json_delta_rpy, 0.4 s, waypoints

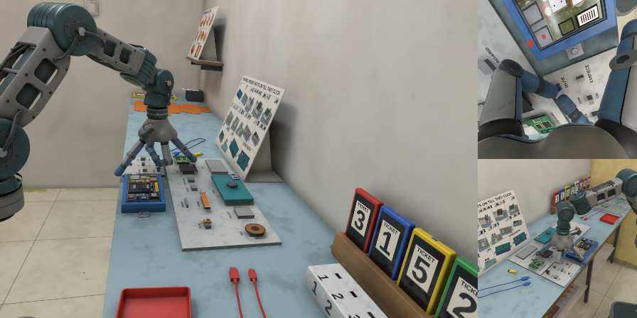R 581 46 18, 5 0 -100, 1 100 0, 5, tips 0 -12 128, 119 0 142, 0 12 127, -120 0 142. Camera 178 -834 389, 60 74 -31, 80 -60 11

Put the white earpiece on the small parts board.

{"arm": {"position": {"x": -59.8, "y": -31.2, "z": 26.3}, "rotation": {"roll": 0.2, "pitch": 0.8, "yaw": -13.5}, "grip": 0.04, "thumb": {"thumb_x": 0.0, "thumb_y": -1.0, "thumb_z": -1.0}, "index": {"index_x": 4.1, "index_y": 0.0, "index_z": -4.1}, "middle": {"middle_x": 0.0, "middle_y": -0.1, "middle_z": 0.3}, "ring": {"ring_x": -4.3, "ring_y": 0.0, "ring_z": -4.1}}}
